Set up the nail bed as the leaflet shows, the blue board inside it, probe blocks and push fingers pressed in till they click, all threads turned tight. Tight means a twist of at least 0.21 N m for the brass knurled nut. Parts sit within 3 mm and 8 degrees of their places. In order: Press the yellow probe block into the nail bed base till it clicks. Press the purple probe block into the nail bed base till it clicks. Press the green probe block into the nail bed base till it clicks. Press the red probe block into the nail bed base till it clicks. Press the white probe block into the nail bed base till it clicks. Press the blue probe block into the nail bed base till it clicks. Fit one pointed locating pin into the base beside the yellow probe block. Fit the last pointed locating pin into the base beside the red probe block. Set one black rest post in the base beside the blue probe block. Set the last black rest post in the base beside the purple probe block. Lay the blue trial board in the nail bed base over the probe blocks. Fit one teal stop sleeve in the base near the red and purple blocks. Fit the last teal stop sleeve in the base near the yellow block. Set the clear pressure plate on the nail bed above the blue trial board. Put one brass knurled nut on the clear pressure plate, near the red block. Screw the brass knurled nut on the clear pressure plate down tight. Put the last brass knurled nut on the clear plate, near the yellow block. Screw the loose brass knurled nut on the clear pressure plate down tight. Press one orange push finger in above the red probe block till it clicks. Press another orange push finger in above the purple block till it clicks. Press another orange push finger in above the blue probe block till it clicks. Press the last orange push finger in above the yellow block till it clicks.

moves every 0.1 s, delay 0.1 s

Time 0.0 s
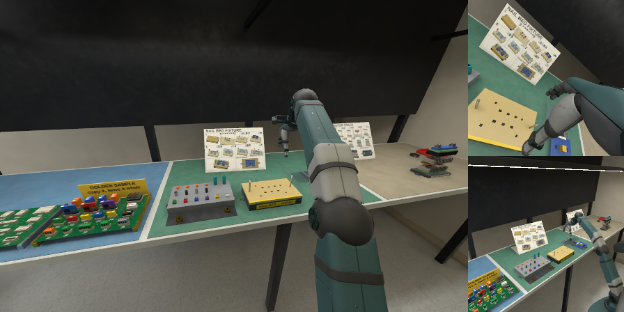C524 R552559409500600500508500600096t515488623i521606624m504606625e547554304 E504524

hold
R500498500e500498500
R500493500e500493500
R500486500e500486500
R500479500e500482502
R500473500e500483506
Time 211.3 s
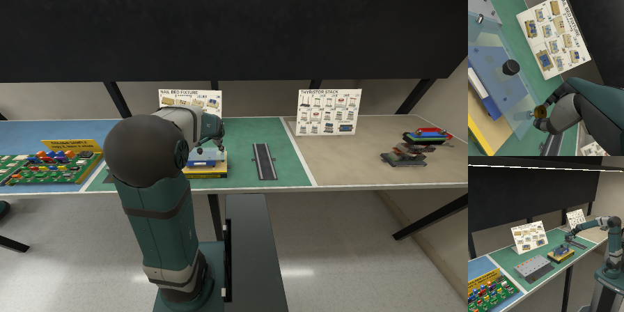C543 R482622401527596506478500597014t515527624i515566625m506545563e469532292 E408543

R501501500500501500500
R503501501
hold
R501500500
R500501499
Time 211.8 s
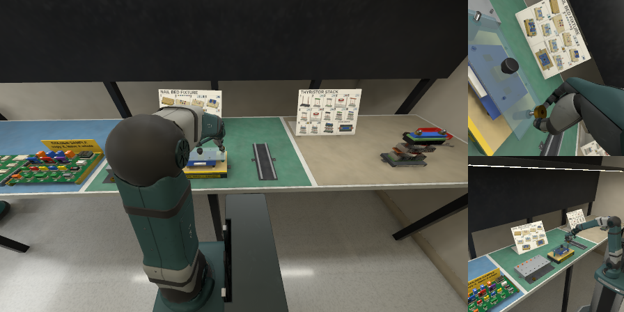C543 R483622401526596506478500598014t515527624i515566625m506545563e469532292 E408543

R500502500
R500503500
R499503500
R499503500
R500503500
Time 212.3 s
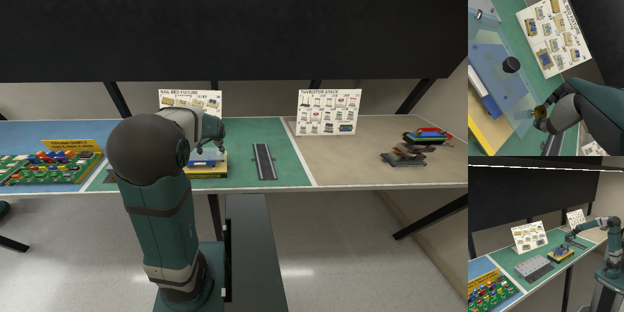C543 R483623401526596506478500598014t515527624i515566625m506545563e469532292 E408543

hold
hold
hold
hold
hold
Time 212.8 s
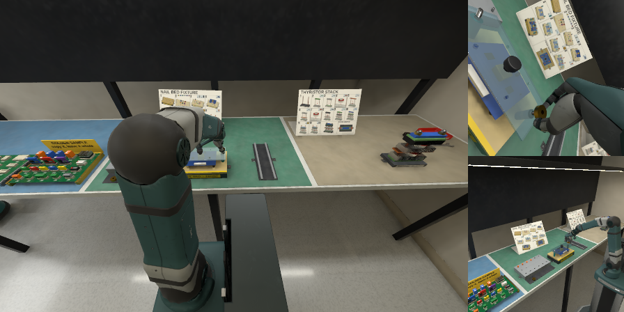C543 R483624401527596506478500598014t515527624i515566625m506545563e469532293 E408543

R500504500
R500508500
hold
hold
R499501499t501508498i501493498m500500501
Rt501507499i501493499
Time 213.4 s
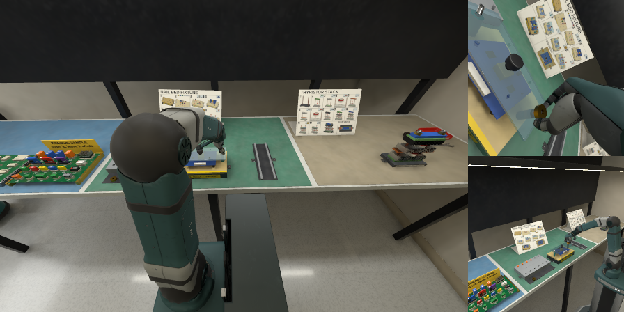C543 R483626401527596506478500598013t515528624i515566625m506545563e469533294 E408543

Rt501505499i501495499
R500501500t500501500i500498500m500500499
Rt500498500i500501500
Rt500496500i500503500
Rt500496500i500504500
hold
Rt500498500m500499504
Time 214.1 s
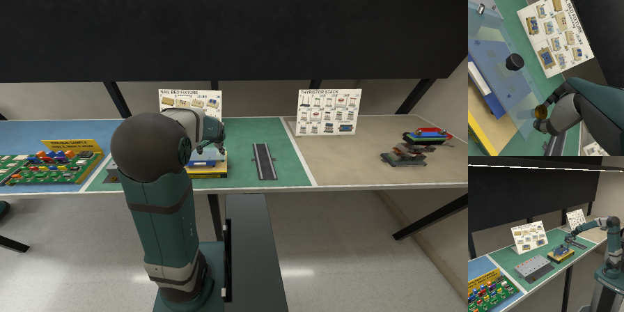C543 R483626401527596506478500598018t514524624i515569625m506545563e469533294 E408543

Rm500498507
R500500500500501501500t501499500m500498507
R500499500500505504500t501499500m500500506
R500498500499510508500i500501500m500500502
R500498500499512510500m500500502
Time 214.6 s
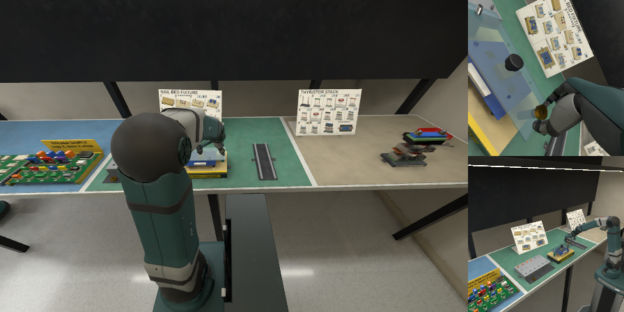C543 R483626401525597505481500598020t515522624i515571625m506542570e469533294 E408543

R501499500499513510500m500500502
R502500500499513509500
R502500500500513509500m500501502
R502500500501513509500
R500500500501512509500
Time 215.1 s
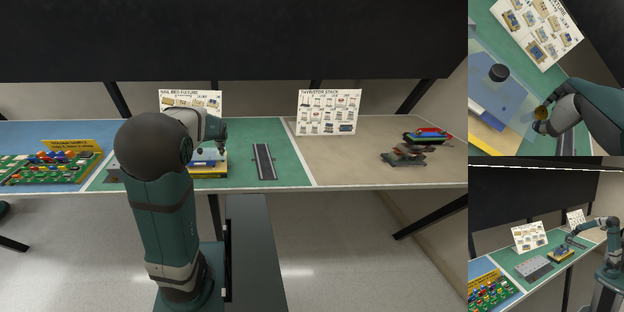C543 R483626401508600500504500600021t515522624i515572625m506543573e469533295 E408543

R492500501
R485500500500499502500
R486500490
R493500481
R506500487500502500500
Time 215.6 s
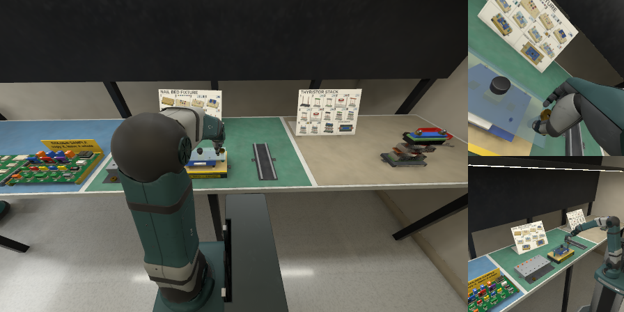C543 R478626400500600500512500599021t515522624i515572625m506543574e469532293 E408543

R517500497500504500500
R523501496499505500500i499493499
R525500493499505500500i499491499
R521500510499504500500i499487499
R513500532i501487498
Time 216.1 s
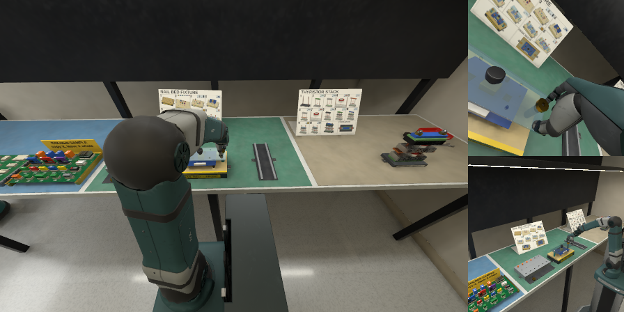C543 R484626396500600500518500598024t515522624i514579626m506543574e469532290 E408543

R499501530500499500500i500496499
R485501511500496500500i500502500
R477499502501495500500i500504501
R475500504501495500500t507504500
R481501488t509508500
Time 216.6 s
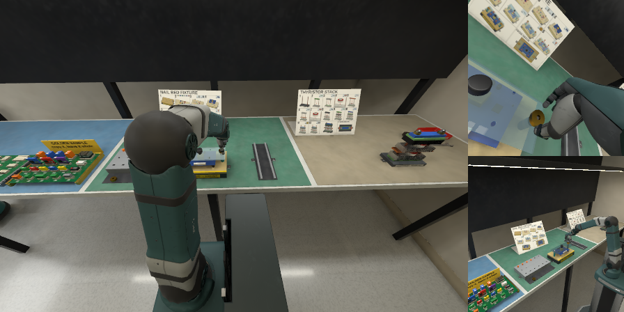C543 R482626405500600499515501599027t508515624i515570625m506543574e470534299 E408543

R490500467t507512499
R505499470500502500500t503506500
R516499490500504500500t499500500
R523502498499505500500
R526501494499505500500t498498500i499493499
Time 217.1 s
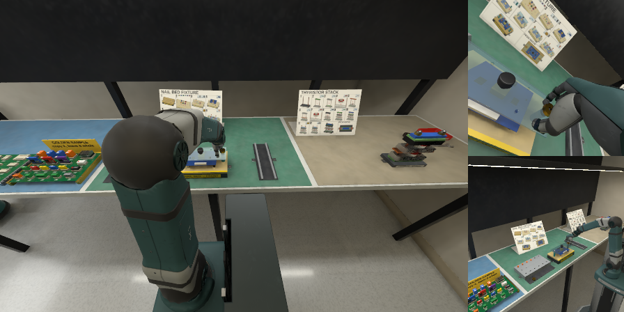C543 R480626397500600501514499599022t517524624i517577626m506543574e470532291 E408543

R522500509499504500500i499490499
R513500532i499488499
R499502530500498500500i499495499
R485501511500496500500i500501500
R477498502501495500500
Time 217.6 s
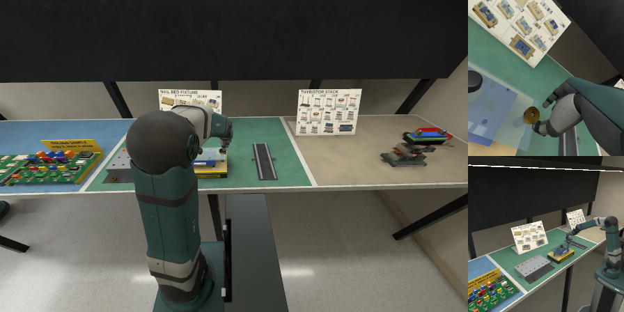C543 R487627404500600499518501598022t513519624i515569625m506543574e471534298 E408543

R475500504501495500500t507504500
R481501488t509508500i500501500
R490501467t508512499
R505499470500502500500t503506499
R516499490500504500500t499500500
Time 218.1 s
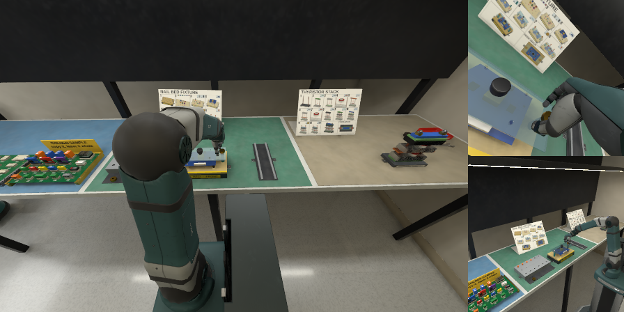C543 R478627399500600500512500599020t517522624i515571625m506543574e469532292 E408543

R523501498499505500500
R526500494499506500500i498493499
R522500509i498490499
R513501532t499499500i499488499
R498502530500498500500i500495500
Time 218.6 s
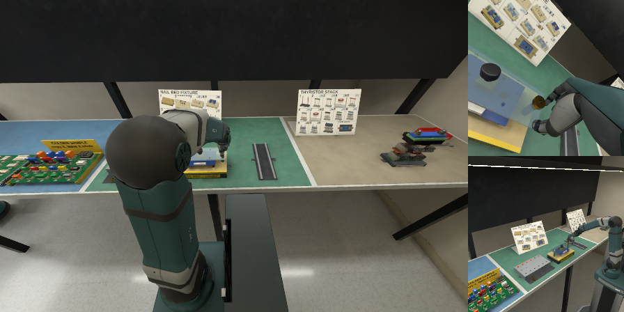C543 R486626398500600500519500598021t516522624i515574625m506543574e470532293 E408543

R485501511500496500500i500501500
R477498502501495500500
R476499508501495500500t507504500
R484500510t509508500
R493500506t508513499
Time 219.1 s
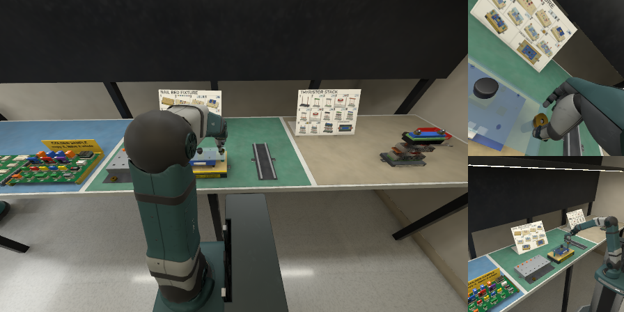C543 R480626406500600500513500599031t511512625i515571625m506543574e470534300 E408543

Rt504512499
Rt501509499
R500500500t499505500
Rt497499500
R499500488t497496500
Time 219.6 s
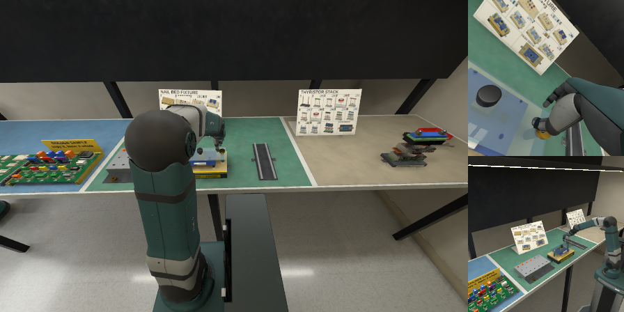C543 R479627407500600500512500599016t519527624i515571625m506543574e470534300 E408543

R496500467t496495500
R500500463500501500500t496494501
R511499480500503500500
R520501496499505500500t500499500i500498500
R525502493499506500500i499493500
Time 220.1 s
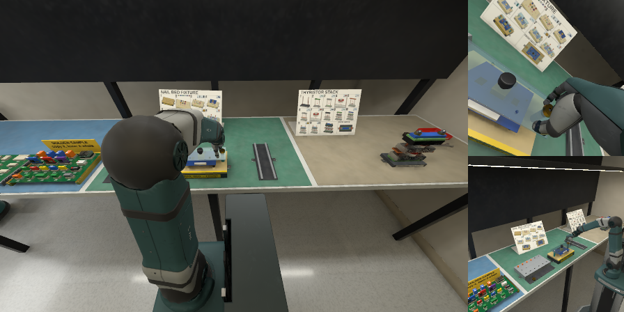C543 R479626397500600501513499599025t514521624i516578626m506543574e469532291 E408543

R524501499499505500500i499490499
R517500523i500487499
R506501535499500500500i500490498
R491502521500497500500i500499500
R480499504501495500500i500503500
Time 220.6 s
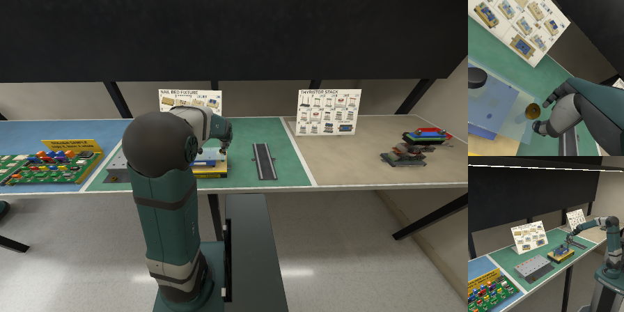C543 R487627404500600499519501598020t515521624i515569625m506543574e471534297 E408543

R476499504501495500500t505504501
R478500498500496500500t508506500
R485501476t509511500
R497500466t506511499
R511499480501503500500t500502500
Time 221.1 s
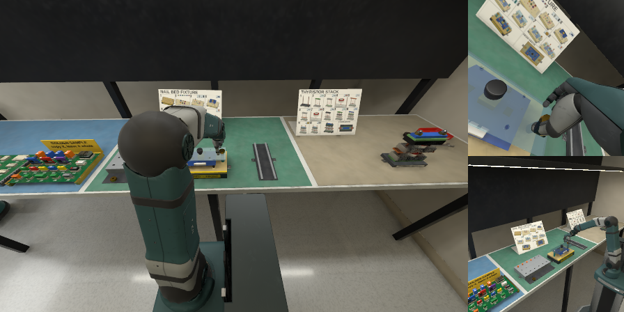C543 R478627401500600500512500599022t516521625i515572625m506543574e469533294 E408543

R520501496500505500500t498499500
R525501494499506501500t497497500
R523500499499505500500i498491500
R517500522i499488499
R506501534499500500500i500490499
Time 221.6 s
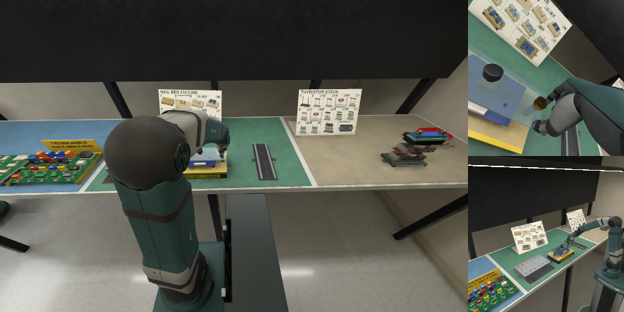C543 R485626397500600501519500598023t515522624i515577626m506543574e469532292 E408543

R492502521500497500500i501499500
R480499505501496500500i500502500
R475499504501495500500t505504500i500503500
R478500498500496500500t509506500i500502500
R485501476t509511500
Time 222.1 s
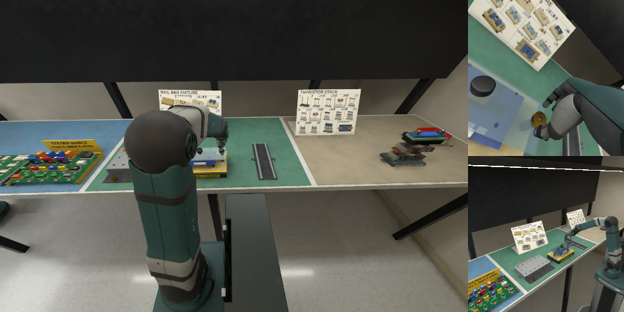C543 R481627406500600500514500599029t509513624i515571625m506543574e470534300 E408543

R497500466t505511499
R511499480501503500500t500502500
R520501495500505500500t498499500
R525501494499506501500i499493499
R523500499499505500500i499490499
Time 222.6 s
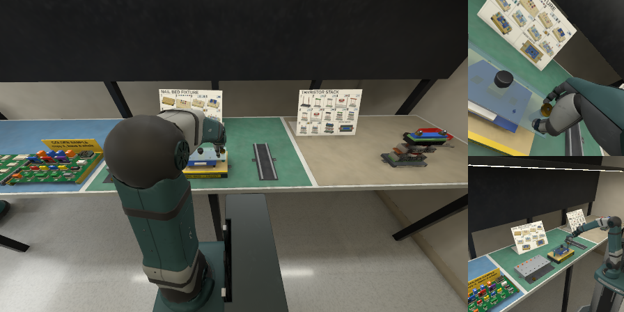C543 R482627397500600501515499599023t517523624i517579626m506543574e470532290 E408543

R517500523t499499500i499487499
R506501534499500500500i499490499
R492502521500497500500i500499500
R480499505501495500500i500503500
R475499504501495500500t505504500
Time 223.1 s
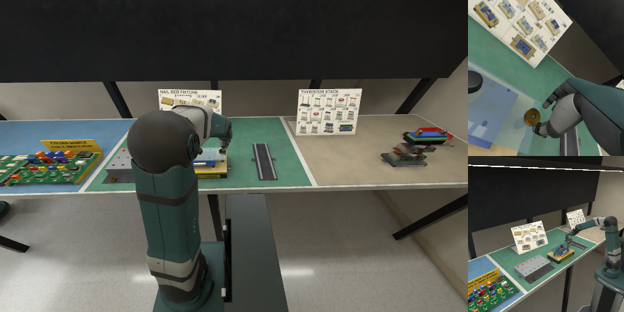C543 R486627405500600499517501598023t510518624i515568625m506543574e470534298 E408543

R477501498500496500500t509505500
R485501475t510511500
R497500466500501500500t506511499
R511498480501503500500t500503500
R520501496500505500500t498499500
